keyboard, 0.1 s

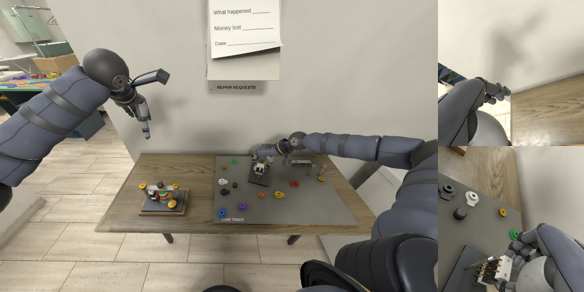R 209 538 494, 3 99 13, -90 -3 44, 28, tips 15 25 124, 21 70 125, 4 65 125, -12 62 122, -28 65 110. L -243 268 421, 0 100 0, 35 0 -94, 96, tips 15 12 123, 21 -106 124, 4 -106 125, -13 -107 122, -28 -104 102. Base. Camera 1511, 0 65 76, 100 0 0

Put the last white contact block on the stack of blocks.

R> f1 x3 middle 0 1 0
